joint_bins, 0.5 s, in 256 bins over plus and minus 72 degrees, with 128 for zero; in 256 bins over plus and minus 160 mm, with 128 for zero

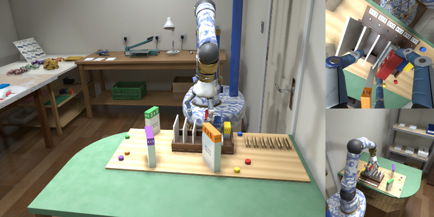R joints 5 14 10 107 -8 64 -82, 455 -1 147, -8 -9 -99, -1 100 -9, 83, tips 0 -48 146, 43 25 147, -44 25 147. Torso joints 514. Base. Camera 1473 51 596, -91 -19 -38, -18 98 -5

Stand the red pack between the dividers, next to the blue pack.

128 126 128 135 126 118 130 123 128 128 128 127 128 127 129 128 128 128 128 128 128
